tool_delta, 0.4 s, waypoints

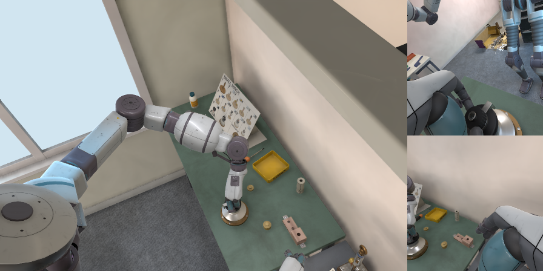R 51 1122 370, -30 88 37, 78 0 63, 119, tips 21 -14 152, 30 130 154, 6 130 155. L -68 1335 727, 0 100 0, 14 0 99, 19, tips 25 -31 133, 25 -84 135, 9 -56 79. Camera 1438, -11 77 63, 99 15 0

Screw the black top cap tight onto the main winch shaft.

R500500500t500500500 L502499500500501526485t501479492i504522489m500500500
